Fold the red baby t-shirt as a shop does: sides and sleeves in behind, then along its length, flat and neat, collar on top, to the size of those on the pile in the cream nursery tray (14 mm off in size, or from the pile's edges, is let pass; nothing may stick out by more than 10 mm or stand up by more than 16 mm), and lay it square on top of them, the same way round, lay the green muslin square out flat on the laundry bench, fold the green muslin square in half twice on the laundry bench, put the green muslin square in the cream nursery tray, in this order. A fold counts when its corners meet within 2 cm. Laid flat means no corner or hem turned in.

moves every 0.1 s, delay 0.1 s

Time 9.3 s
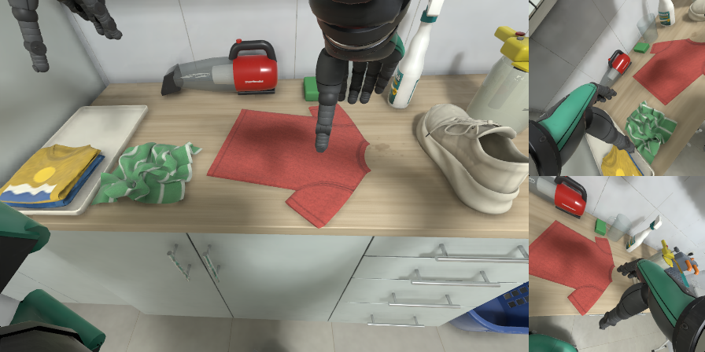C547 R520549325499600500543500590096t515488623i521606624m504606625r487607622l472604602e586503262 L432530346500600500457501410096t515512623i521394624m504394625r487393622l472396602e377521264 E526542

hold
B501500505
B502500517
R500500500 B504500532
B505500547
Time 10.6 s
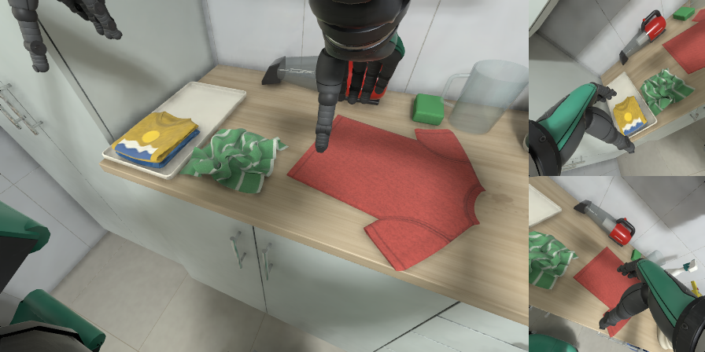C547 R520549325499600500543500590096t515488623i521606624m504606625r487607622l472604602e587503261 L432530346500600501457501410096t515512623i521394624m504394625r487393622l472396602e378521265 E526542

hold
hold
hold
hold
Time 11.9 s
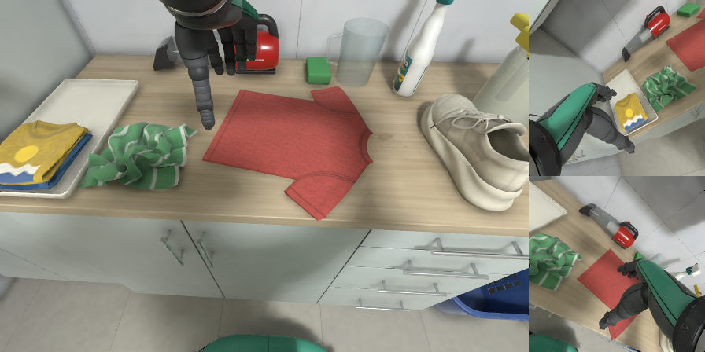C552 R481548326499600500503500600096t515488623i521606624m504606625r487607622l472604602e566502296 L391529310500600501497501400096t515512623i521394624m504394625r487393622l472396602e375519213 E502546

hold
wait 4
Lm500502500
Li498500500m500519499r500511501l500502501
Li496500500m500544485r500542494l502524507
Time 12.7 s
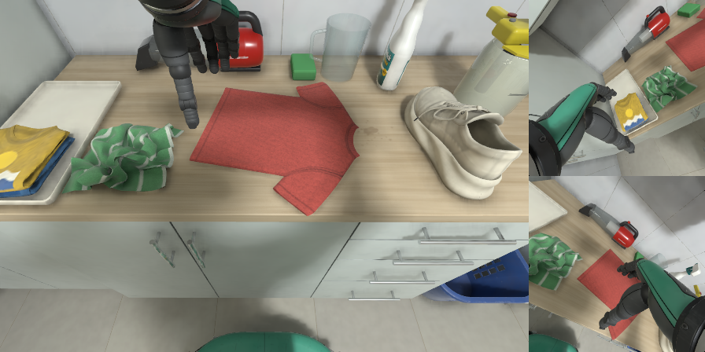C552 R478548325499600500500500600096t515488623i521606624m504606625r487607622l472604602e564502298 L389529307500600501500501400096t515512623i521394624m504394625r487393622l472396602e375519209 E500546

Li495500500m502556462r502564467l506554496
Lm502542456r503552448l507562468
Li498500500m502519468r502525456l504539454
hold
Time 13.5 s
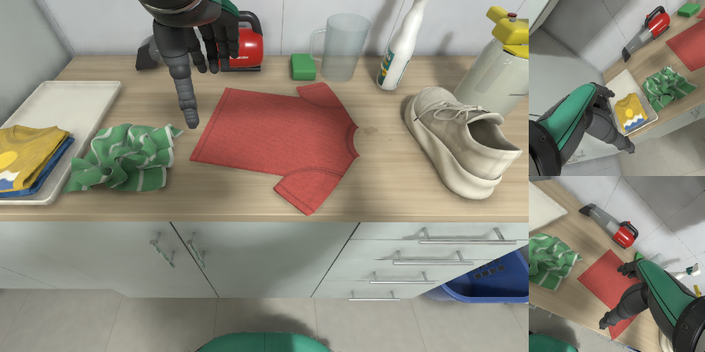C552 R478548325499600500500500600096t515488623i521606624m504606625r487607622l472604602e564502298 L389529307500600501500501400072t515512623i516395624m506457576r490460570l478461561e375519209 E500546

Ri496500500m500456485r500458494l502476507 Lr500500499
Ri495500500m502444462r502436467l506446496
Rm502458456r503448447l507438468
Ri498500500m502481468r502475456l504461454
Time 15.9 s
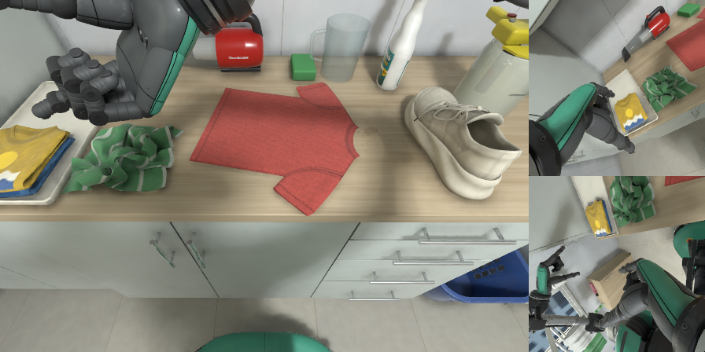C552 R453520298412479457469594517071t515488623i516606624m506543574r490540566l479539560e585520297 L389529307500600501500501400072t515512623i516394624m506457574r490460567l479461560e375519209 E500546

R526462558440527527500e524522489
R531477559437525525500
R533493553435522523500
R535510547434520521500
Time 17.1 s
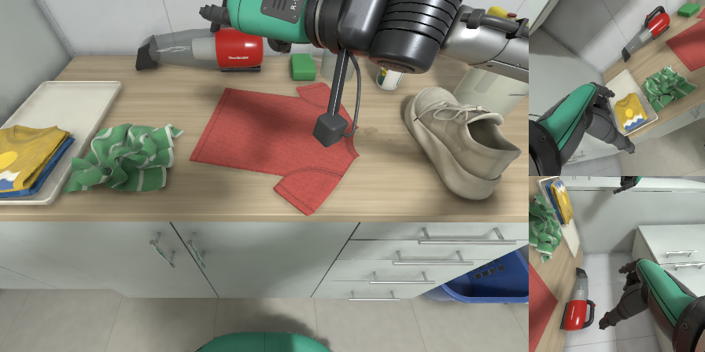C552 R495542344481559578409460508071t515488623i516606624m506543574r490540566l479539560e607539283 L389529307500600501500501400072t515512623i516394624m506457574r490460567l479461560e375519209 E500546

R524544469461516500500
R522537467465515499500e505505493
R519530467470513498500
R516523470475510497500
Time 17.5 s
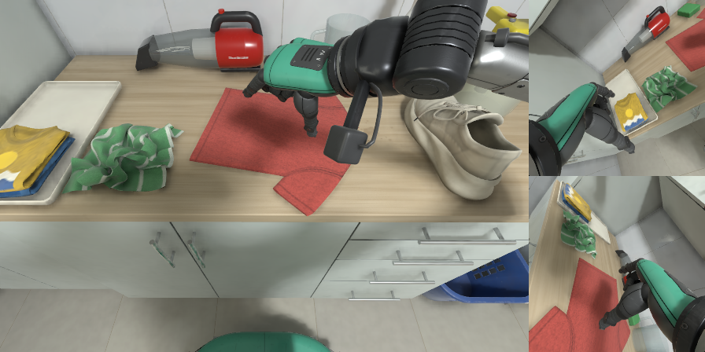C552 R506564330493593535417475550071t515488623i516606624m506543574r490540566l479539560e611541278 L389529307500600501500501400072t515512623i516394624m506457574r490460567l479461560e375519209 E500546

R513517475480508497500
R510512480485506497500
R507508486490504498500
R504504493495502499500
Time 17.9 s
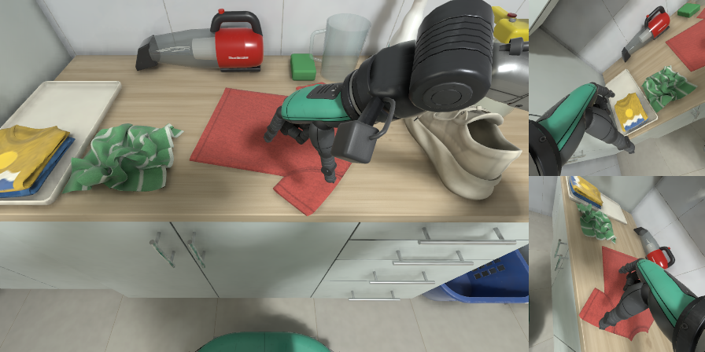C552 R513572317499600505425496565071t515488623i516606624m506543574r490540566l479539560e612541276 L389529307500600501500501400072t515512623i516394624m506457574r490460567l479461560e375519209 E500546

R501501498498501499500
R500499500
hold
hold
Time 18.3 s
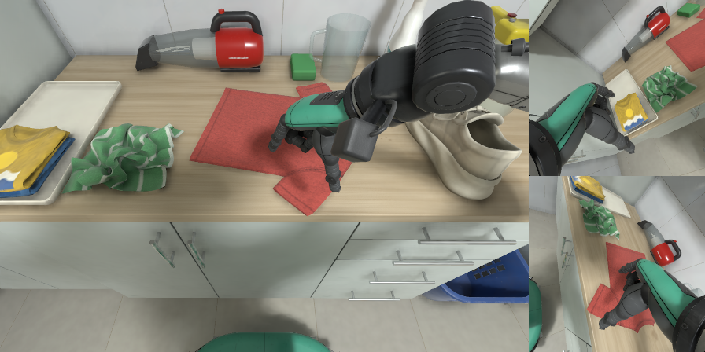C552 R514573315500600500426500567071t515488623i516606624m506543574r490540566l479539560e612541275 L389529307500600501500501400072t515512623i516394624m506457574r490460567l479461560e375519209 E500546

R500501500t500501500i500499500 L508501503500503500500t500499500i500501500
Rt500506502i500494502m500500499r500500499l500500499 L515503507501506501500t500493502i500506502m500500499r500500498l500499499
R500502500t500501500i500499500m500500501r500500499l501500500 L519505510501507501500t500498501i500501501m500500501r500500499l500499500
R500502500t500501500i500499500m500500501r501500500 L520506511501508501500t500497501i500503501m500500501
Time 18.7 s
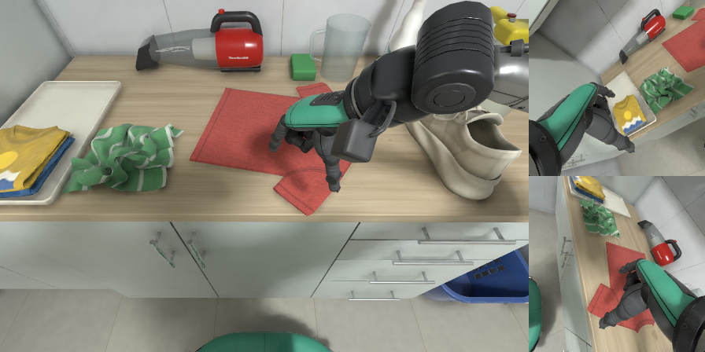C552 R514574315500600500426500567069t515489623i516604624m506543574r490540566l479539559e613541276 L392530309499600501496501400069t515510623i516396624m506457574r490460566l479461560e375520211 E500546

R500502500m500500501r500500501l500500501 L521506511500509500500m500500501
R500502500t500502501i500501500 L523506512500509500500i499501500
R500503500i499502499 L524507512501510501500t500495501i500503501m500500499
R500503500t500503501i499501500 L525508513502510501500t500499500i500499499
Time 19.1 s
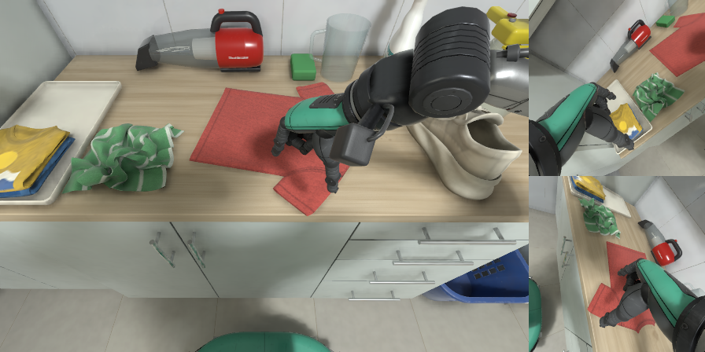C552 R514575315500600500426500567065t515491624i516599626m506543575r490540566l479539560e613542275 L401532314499600502483501401063t515508624i515401626m506457575r490460566l479460560e373521218 E500546

R500503500t500507502i500497501m500500499r500500499l501500499 L526508513502511501500t500494502i500503501
R500503500t500502500i500498500l501500500 L526509513501511501500t500483502i500515502m500500497r500499498l500500498
R500503500t500504501i500494501l500500499 L527510513501512501500t500498500i500499499m500500501r500500501l500501500
R500503500t500515502i500483502m500500497r500500498l500500498 L527510514501513501500t500502498m500500501r500500501
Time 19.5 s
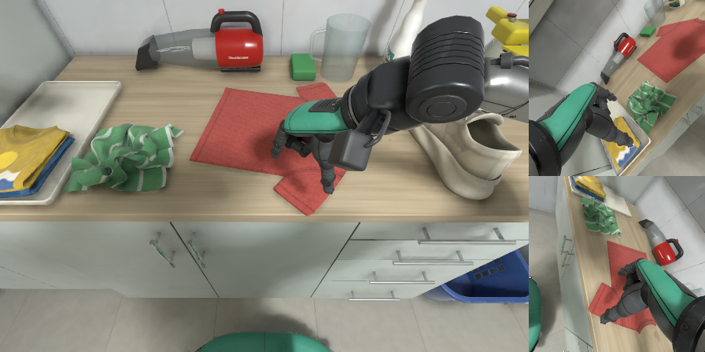C552 R514576315500600500426500567060t515496625i515598626m506543574r490540566l479539559e613542275 L412536320497600504467503406053t515500626i515408627m506457573r490460565l479460559e371524227 E500546

R500503499t500501499i500502498m500500501r500500501l500499500 L527510513501513501500t500507498i500493498
R500504499i500508497m500500501r500500501l500500501 L527511513502513501500t500496500i500505500m500500499r500500499l501500499
R500504500t500494498i500514497 L526512513502513501500t501478501i501523501m500500497r500500497l501499498
R500504500t500500499i500505497 L526513513501513501500t500497499i500501499m500500501r500499500l501500500
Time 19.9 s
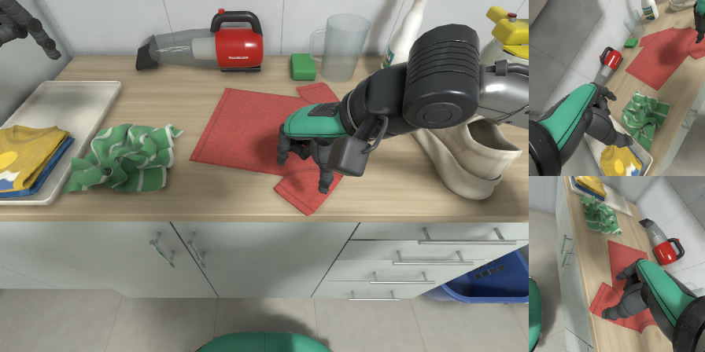C552 R514578315500600500426500567050t515501625i515589628m506543574r490540566l479539559e613543275 L424541326496600506449503414054t515500625i515406626m506457574r490460566l478461559e371529239 E500546

R500503500t500503500i500503499 L526513512501514501500t499502499i499497499m500500501r500500501l500500501
R500503500t500515501i500491501m500500498r500500498l501500498 L525513512502514501500t500499499i500501499m500500501r500500501l500500501
R500504500t500503500i500502499m501500500r500500499l501500500 L524514511502514501500t501482498i501520498m500500497r500500497l500500498
R500504499t500503500i500497499m500500501r500501500 L524514510501514501500t500498500i500501500m500500501r500500501l500500501
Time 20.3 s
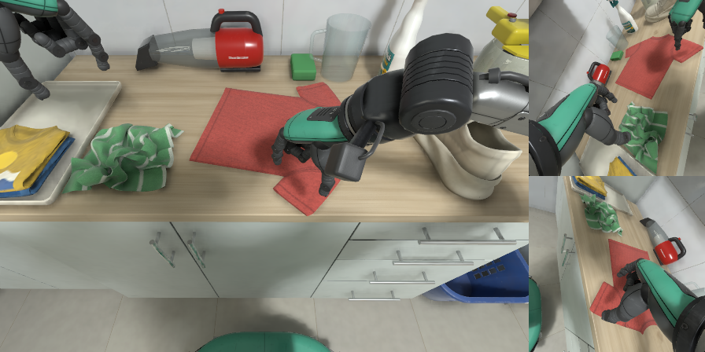C552 R514579315500600500426500567050t515503625i515593627m506543574r490540566l478539559e613544274 L436547332495600509432503426044t515494625i515412626m506457574r490460566l479461559e374534251 E500546

R500504500t500500499i500504499m500500501r500500501 L522514509501514501500i499494500m500500501r500500501l500500501
R500504500t500516499i500487501m500500498r500500498l500500498 L521515509502515501500t499504500i499495500
R500504500t500501499i500499499m500501500r500499500l500499500 L520515508502515501500t500502500i500500499e508507516
R501504499t499500500i500498499m500500501r500500501l500500501 L519515507502514501500t500499500i500500499
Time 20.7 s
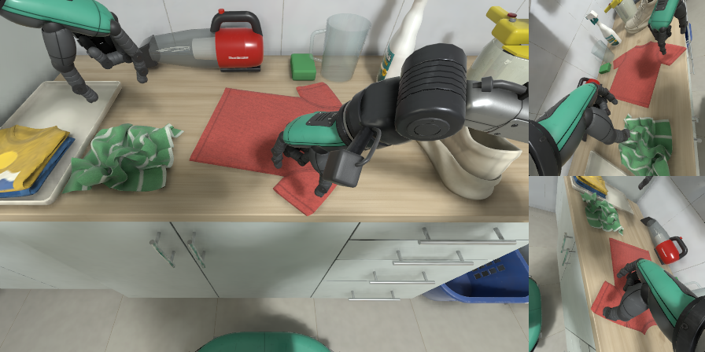C552 R514581315500600500426500567042t515510625i515590627m506543574r490540566l479539559e613544274 L445553336496599511418503443038t515490625i515416626m506457574r490460566l479461560e377540260 E500546

R501504499t500498500i500505499m500500501r500500501l500500501 L518515506502514501500t500498500i500501500
R500504500t500513499i500493500m500500498r500501499l500501499 L517516505501514502500t500496500i500503500
R500503500t500501500i500499500m499500500r500501500l501500500 L515515504501514502500t500495499i500506500
R500503500t500500501i500497500m500500501l500500501 L513515503501514501500t501483498i502517498m500500497r500500497l500500498
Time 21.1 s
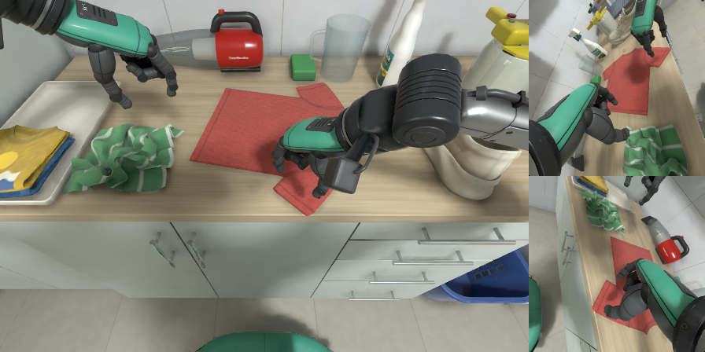C552 R514583315500600500426500567037t515514624i515587626m506544574r490540566l479539559e613545274 L453560339496599514407502462034t515487625i515419625m506457574r490460566l479461560e382543267 E500546

R500504500t500496500i500497499r500500501l500500501 L511516502501514501500t500497500i500503500m500500501r500500501l501500500
R500504500t500501500i500497500 L511516501502514501500t500491499i500509499m500500499r500500499l501500499
R500503499i500496500 L510515501502512501500t499505501i499495501m500500502r500500501l500500501
R500503500t500505500i500494500m500500499 L509515500502510500500t500502500i500499500
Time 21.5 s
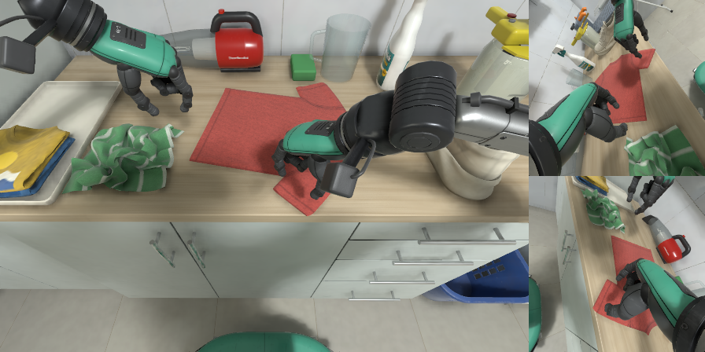C552 R514585315500600500426500567033t515514624i515582625m506544575r490541566l479539560e613546274 L459568341498599517401500483021t515478624i516428625m506457574r490460566l479461559e385547272 E500546

R500503500t501518497i501480497m500500497r500500497l500500498 L508516500502508500500r500500501
R500503500t500503500i500497500m500500499r500499500l501500500 L507516500502508500500t500499500
R500503500t500502500i500497500r500499500 L507515500502508500500t500494500i500504500m500500499r500500499l501500499
R500503500t499494501i499504501m500500502r500500501l500500501 L506515499502507499500t500498500i499500500m500499500r499500500l501500500
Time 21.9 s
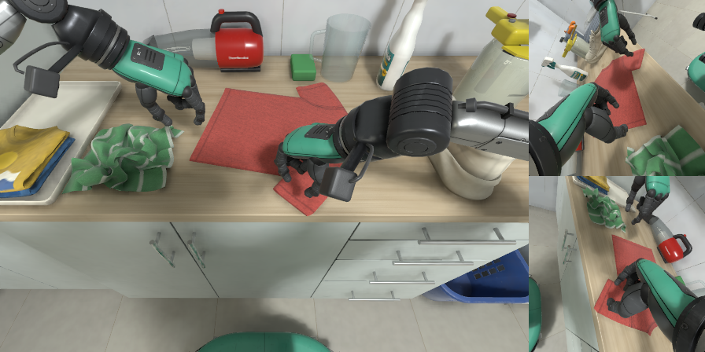C552 R514587315500600500426500567015t515526623i516569624m506544572r490540565l479539559e613546273 L463574341500598520400500497023t515480624i516427625m506457574r490460566l478461560e387550273 E500546

R500503499 L505515499502507499500t500495500i500504500m500500499r500500499
R500503499t500500501i500499500 L505515499502507500500t501490498i501510498m500500497r500500497l500500498
R500503500t501505499i501496499m500500499l500500499 L504514500502506500500t499500500i500500501m500500501r500500501l500500501
R500503500t500502500i500498500m499500500l501500500 L504513500501506500500t500496499i500504499m500500499r500499500l500500499
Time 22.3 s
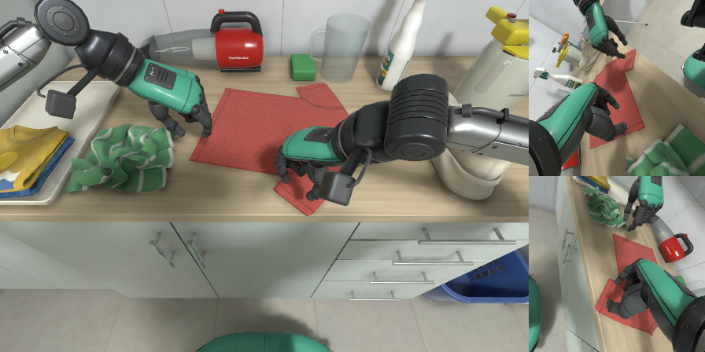C552 R514588315500600500426500567022t515521624i515573625m506544574r490540566l478539560e613547273 L465581341502597523400501508014t515473624i516431625m506457573r490460565l479461559e389554273 E500546

R500502500t500506499i500496500m500500499 L503512499501506500500t499506501i499496501m500500502r500500502l500500501
R500502500t501511498i501490498m500500498r500500497l500500498 L502511499502505500500
R500502500t500501500i500499500m500500501r499500500l500499500 L502511499502505500500
Rt500497501r500500501l500500501 L502510499501504500500
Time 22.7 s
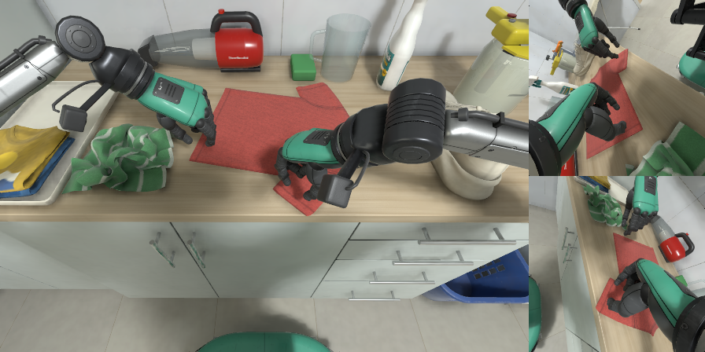C552 R514589315500600500426500567013t515527624i516568625m506543573r490540565l479539559e613547273 L467587341504597525401500517015t515474624i515431625m506457573r490460566l478461559e390556273 E500546

Rl500500501
R500500500 L500501500500501500500
hold
Rt500499500
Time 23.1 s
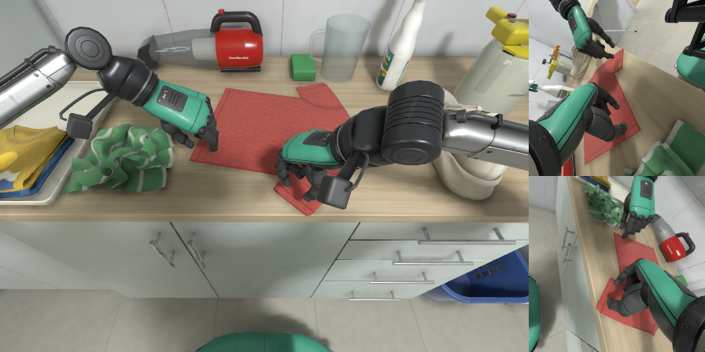C552 R514590315500600500426500567016t515525624i516569625m506543574r490540566l479539560e613548273 L467590341505597525402500521017t515476624i515430625m506457574r490460566l478461559e390557274 E500546

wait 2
R500502500 L500502500
R500505500 L500505500
R500508500 L500508500
R500509500 L500509500e499499499
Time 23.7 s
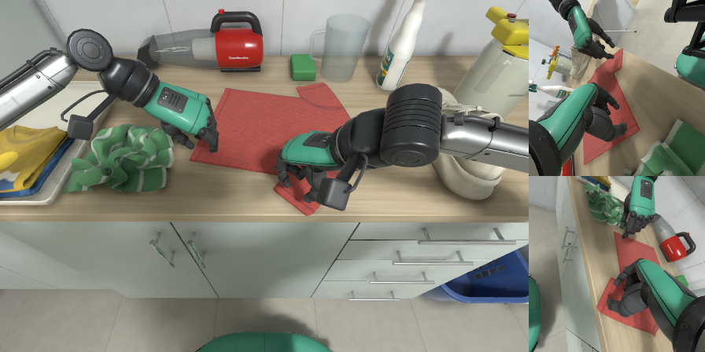C552 R514591315500600500426500567017t515524624i516569625m506543575r490540566l478539559e613548273 L467591341506597525402500521017t515476624i515430625m506457574r490460566l478461559e390557273 E500546

R500509500 L500509500
R500509500 L499509501
R500510500 L500510500
R500509500 L500509500
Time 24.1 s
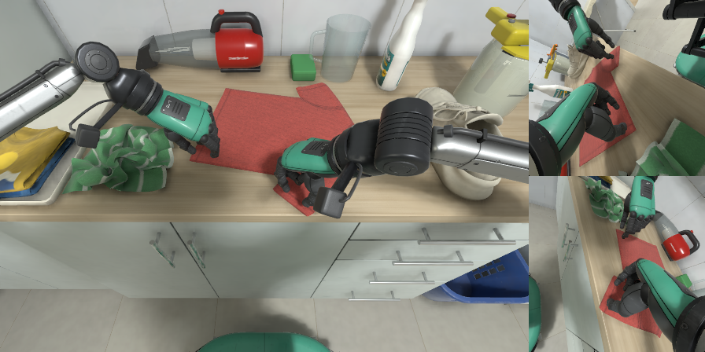C552 R514595316500600500426500567017t515524624i516569625m506543575r490540566l478539559e613550272 L467595341505597525402500521017t515476624i515430625m506457574r490460566l478461559e390558273 E500546

R500508501 L500508500
R500506501 L500506500
R500503500
hold
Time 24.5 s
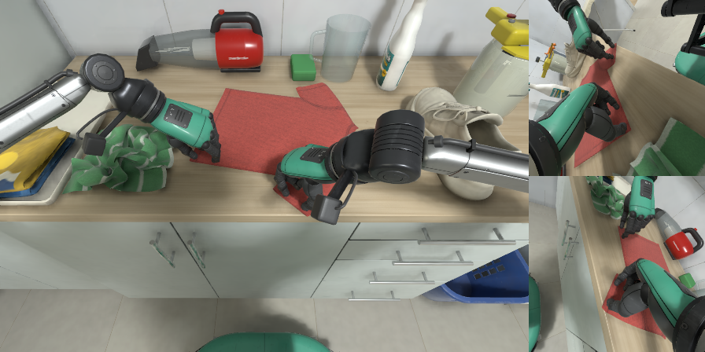C552 R514599316500600500426500567017t515524624i516569625m506543575r490540566l478539559e613551272 L467599341505597525402500521017t515476624i515430625m506457574r490460566l478461559e390559273 E500546

hold
hold
L500500500
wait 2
Ri499500501
hold
Ri499500500
R500502500t500499500 L500501500
R500503500 L500502500
Ri500501500
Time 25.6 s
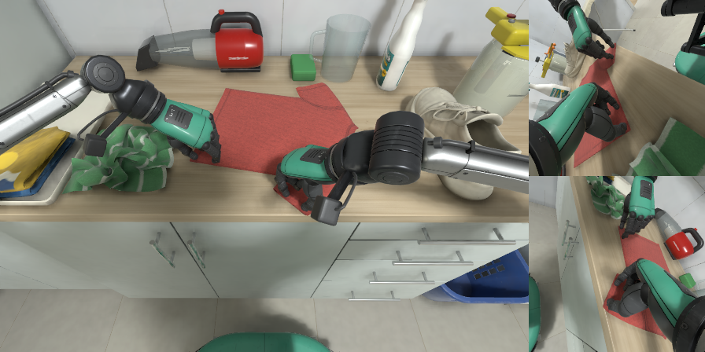C552 R514599316500600500426500567017t515524624i515569625m506543574r490540566l478539559e613551272 L467599341505597525402500521017t515476624i515430625m506457574r490460566l478461559e390559273 E500546

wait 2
Lt501500500
Rt500504499i500496499 Lt501499500
Rt501516496i502485496m500500497r500500498l500500498 L501501500t501487497i501512497m500500499r500500499l501500499
Rt503529490i504472490r500500497l501500497 L502501500t503472491i504526491m500500497r500500497l501500498
